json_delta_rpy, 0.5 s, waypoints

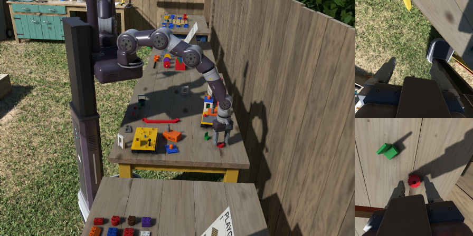R 411 -516 830, 0 1 -100, 98 -18 0, 52. L 209 514 1071, 0 0 -100, 0 -100 0, 94. Base. Camera -497 -1597 1677, 45 76 -46, 87 -49 4

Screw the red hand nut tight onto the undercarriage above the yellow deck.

{"right": {"position": {"x": -0.3, "y": -0.7, "z": -16.2}, "rotation": {"roll": -0.2, "pitch": -0.2, "yaw": 0.2}}, "left": {"position": {"x": -0.2, "y": 0.0, "z": 0.0}}, "base": {"forward": -0.2, "left": -0.1, "turn_left": 0.0}}
